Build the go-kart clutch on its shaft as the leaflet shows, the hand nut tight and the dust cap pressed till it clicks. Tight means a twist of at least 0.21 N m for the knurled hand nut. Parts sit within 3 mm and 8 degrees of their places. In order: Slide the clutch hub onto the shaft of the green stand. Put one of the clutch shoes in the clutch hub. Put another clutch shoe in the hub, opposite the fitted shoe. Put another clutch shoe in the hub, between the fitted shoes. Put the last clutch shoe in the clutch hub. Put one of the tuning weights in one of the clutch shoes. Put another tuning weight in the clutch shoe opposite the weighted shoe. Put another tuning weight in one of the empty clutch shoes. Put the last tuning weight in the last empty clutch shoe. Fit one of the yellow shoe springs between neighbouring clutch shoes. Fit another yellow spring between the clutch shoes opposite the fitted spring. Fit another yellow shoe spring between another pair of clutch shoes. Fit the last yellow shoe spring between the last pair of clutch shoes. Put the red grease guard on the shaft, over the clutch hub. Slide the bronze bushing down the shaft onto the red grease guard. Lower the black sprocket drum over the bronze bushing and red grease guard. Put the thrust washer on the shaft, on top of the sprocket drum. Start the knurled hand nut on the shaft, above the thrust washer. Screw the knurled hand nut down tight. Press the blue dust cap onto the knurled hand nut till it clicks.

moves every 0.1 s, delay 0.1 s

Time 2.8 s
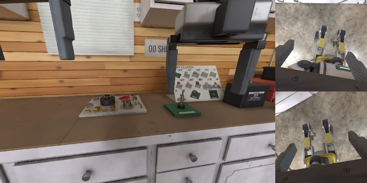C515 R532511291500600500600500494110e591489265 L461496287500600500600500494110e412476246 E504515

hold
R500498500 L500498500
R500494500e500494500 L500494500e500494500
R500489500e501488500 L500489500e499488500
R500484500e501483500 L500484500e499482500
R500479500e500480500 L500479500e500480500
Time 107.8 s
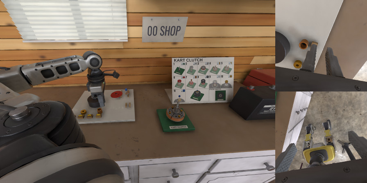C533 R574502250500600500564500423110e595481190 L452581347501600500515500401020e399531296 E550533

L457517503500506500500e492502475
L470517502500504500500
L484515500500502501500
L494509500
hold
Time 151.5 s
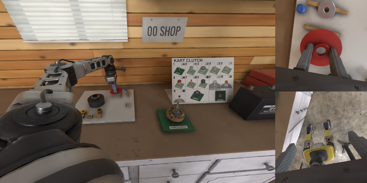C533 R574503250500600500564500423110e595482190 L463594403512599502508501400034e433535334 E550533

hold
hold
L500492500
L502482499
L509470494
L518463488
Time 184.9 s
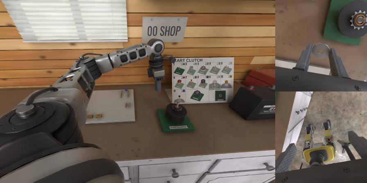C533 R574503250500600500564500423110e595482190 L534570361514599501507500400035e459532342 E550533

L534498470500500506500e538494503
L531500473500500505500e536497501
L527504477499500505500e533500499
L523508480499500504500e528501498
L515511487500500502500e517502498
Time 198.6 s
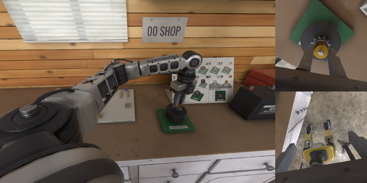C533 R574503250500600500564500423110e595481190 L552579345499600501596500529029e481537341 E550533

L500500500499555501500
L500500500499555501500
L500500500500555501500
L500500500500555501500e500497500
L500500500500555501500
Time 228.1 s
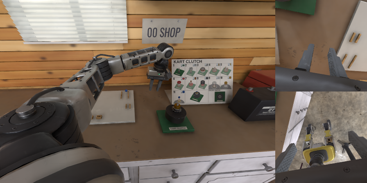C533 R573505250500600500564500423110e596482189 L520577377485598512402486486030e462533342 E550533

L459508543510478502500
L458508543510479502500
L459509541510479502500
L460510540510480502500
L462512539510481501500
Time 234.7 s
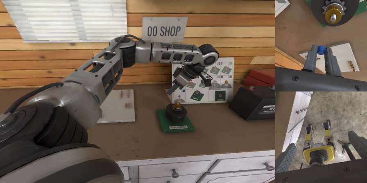C533 R574503250500600500564500423110e595481190 L545568352464589527440500420017e495513335 E550533

L516511484e517495491
L509513491
L504509497
hold
L500500500
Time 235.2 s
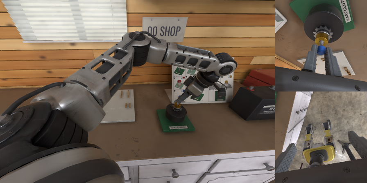C533 R574503250500600500564500423110e595481190 L552573345464589527440500420017e500513333 E550533

hold
hold
L499502501
L499504501500499500500
L499505500
L500506500
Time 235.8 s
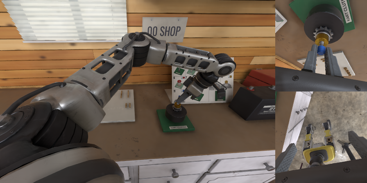C533 R574503250500600500564500423110e595481190 L551574345464589526441500419017e500514333 E550533

L500507500
L500507500
L500507500
L500508500
hold
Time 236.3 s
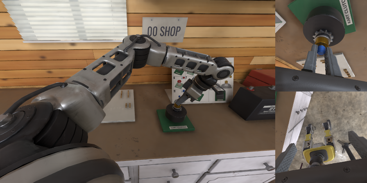C533 R574503250500600500564500423110e595481190 L552577346464589527441501419017e501515333 E550533

hold
L499505499
L499502499
L499499499
L499497499
hold
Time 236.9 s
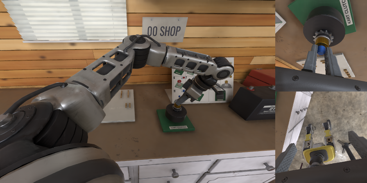C533 R574503250500600500564500423110e595481190 L551576345464590527441500419017e500515333 E550533

hold
L499497499500500500510
L499497499500500500505
hold
L500499500
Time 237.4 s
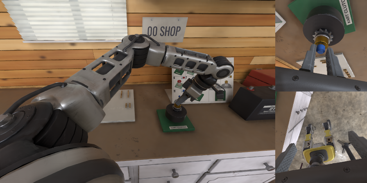C533 R573503250500600500564500423110e595481190 L551576345465590526441500419022e500515334 E550533

L501496500500500500518
L500489499
L497479494
L493469485e493477496
L489466476e490468493
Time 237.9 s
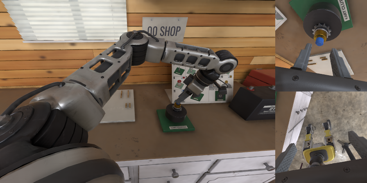C533 R574503250500600500564500423110e595481190 L550567342465590526441500419040e498509333 E550533

L486468470e489466491
L486475473e490474492
L489483480e493485495
L494491488
L498496495
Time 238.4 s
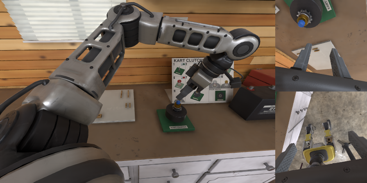C533 R574503250500600500564500423110e595481190 L544555330465590527441501419040e493497330 E550533

hold
hold
hold
hold
hold
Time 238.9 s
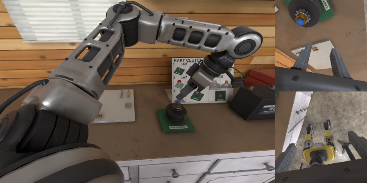C533 R574503250500600500564500423110e595481190 L544555330465590526441500419040e493497329 E550533

hold
hold
hold
hold
hold
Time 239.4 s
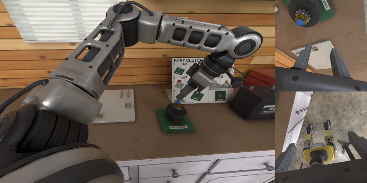C533 R574503250500600500564500423110e595481190 L544555330465590526441500419040e493497329 E550533

done
